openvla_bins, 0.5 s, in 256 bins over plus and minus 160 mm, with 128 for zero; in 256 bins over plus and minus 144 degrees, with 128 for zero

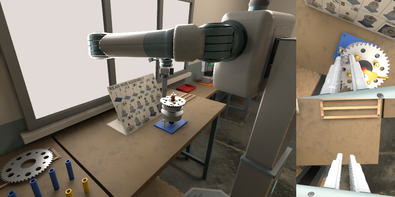R 412 -210 1204, -1 92 39, 78 -24 58, 16. L 92 -24 956, -1 92 40, 19 -39 90, 18. Base. Camera 579, 1 -92 -40

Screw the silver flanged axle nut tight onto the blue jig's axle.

129 128 128 128 128 128 32 152 109 132 128 122 126 0 128 128 128
